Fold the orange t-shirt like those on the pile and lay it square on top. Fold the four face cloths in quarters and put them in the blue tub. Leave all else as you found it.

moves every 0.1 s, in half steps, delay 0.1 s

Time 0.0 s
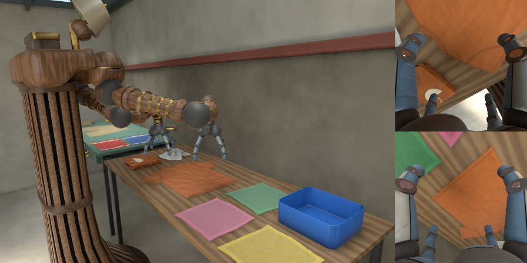C512 R516612598500600500436500577195t500390679i609500679m500609679r391500679e500541495 L436625666500600500564500423195t500610679i610500679m500390679r390500679e406552567

R497500501 L497500501
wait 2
L501500503501502498500
L502500505503504499500
L503498508
L505498509503504499500
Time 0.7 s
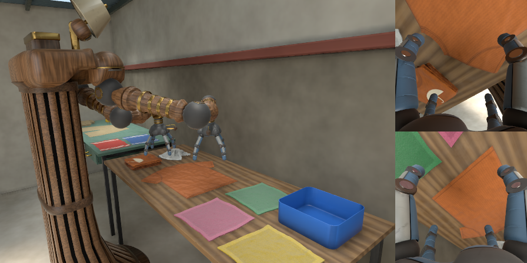C512 R516612598500600500436500577195t500390679i609500679m500609679r391500679e500542495 L437625667500600501563501422195t500610679i610500679m500390679r390500679e406553567

L508496511503506499500e499516506
L510494512504508500500
L511494514504510500500
L511494514505510498500
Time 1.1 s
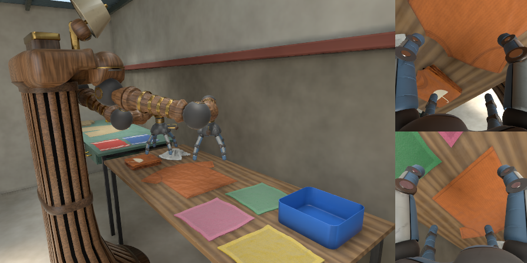C512 R516612598500600500436500577195t500390679i609500679m500609679r391500679e500542495 L439623669500600504559503419195t500610679i610500679m500390679r390500679e406555568

L514492516507510499500e498518508
L516492517507512499500e497524510
L515492519507514499500e498524513
L517490520509514500500e498524513
